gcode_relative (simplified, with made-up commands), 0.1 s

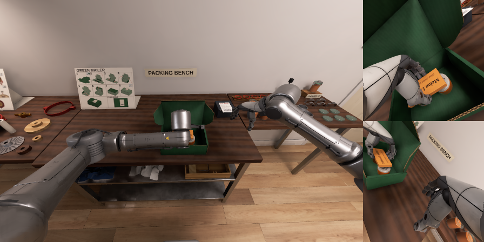R 630 -321 934, 1 0 -100, 87 49 1, 85, tips 10 0 134, 25 101 136, 6 102 135, -12 102 132. L 638 -29 856, 5 0 -100, -100 1 -5, 53, tips 13 -14 134, 25 -83 136, 6 -83 135, -11 -83 131. Base. Camera 141 -4 1385, 75 -2 -66, -3 -100 0

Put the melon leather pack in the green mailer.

T1 G91 G1 X0.0 Y0.0 Z0.0 A0.0 B0.0 C0.0 S85.2
T2 G91 G1 X0.8 Y-0.1 Z-2.9 A0.0 B0.0 C0.0 S38.6
